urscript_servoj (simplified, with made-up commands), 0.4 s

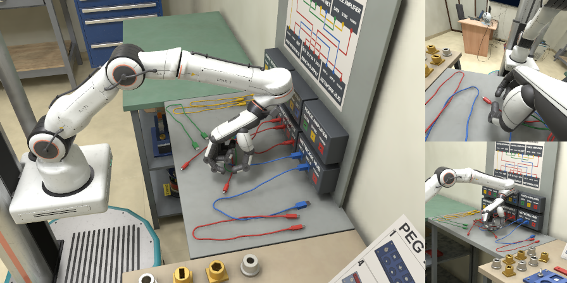R joints 8 43 62 -80 151 128, 576 -190 37, -8 -39 -92, -98 20 0, 5, tips 24 48 155, 26 86 157, 9 62 105, -14 57 93, -30 55 84. Torso joints 320. Base. Camera 428 -953 775, 11 78 -62, 99 -16 -3
servoj([0.1455, 0.7576, 1.0822, -1.3993, 2.6272, 2.2280])
rq_move(246)
set_thumb([0.024, 0.048, 0.155])
set_index([0.026, 0.086, 0.157])
set_middle([0.009, 0.062, 0.105])
set_ring([-0.014, 0.057, 0.093])
set_little([-0.030, 0.055, 0.084])
set_torso([0.320])
set_base([0.000, 0.000, 0.0000])

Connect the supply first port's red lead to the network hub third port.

servoj([0.1844, 0.7663, 1.1424, -1.2707, 2.4691, 2.3602])
set_thumb([0.024, 0.047, 0.154])
set_middle([0.009, 0.062, 0.104])
set_ring([-0.014, 0.057, 0.094])
set_base([0.000, 0.000, 0.0001])
